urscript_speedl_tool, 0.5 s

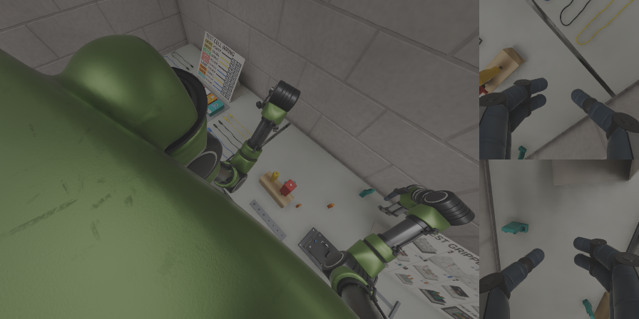R 625 699 125, -3 100 -2, -60 -4 -80, 36, tips 0 -27 146, 12 26 146, -12 26 146. L 149 587 461, 0 100 0, 15 0 99, 29, tips 0 24 145, 12 -22 146, -12 -23 147. Base. Camera 888, 0 90 43, 100 0 0

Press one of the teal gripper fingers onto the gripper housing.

speedl(in_tool([0.013, -0.185, 0.129, -0.02, 0.00, -0.02]), a=5) # right
rq_move(183) # right
set_thumb([0.000, 0.000, 0.000]) # right
set_index([0.000, 0.000, 0.000]) # right
set_middle([0.000, 0.000, 0.000]) # right
speedl(in_tool([0.000, 0.000, 0.000, 0.00, 0.00, 0.00]), a=5) # left
rq_move(196) # left
set_thumb([0.000, 0.000, 0.000]) # left
set_index([0.000, 0.000, 0.000]) # left
set_middle([0.000, 0.000, 0.000]) # left
set_base([0.000, 0.000, 0.000])
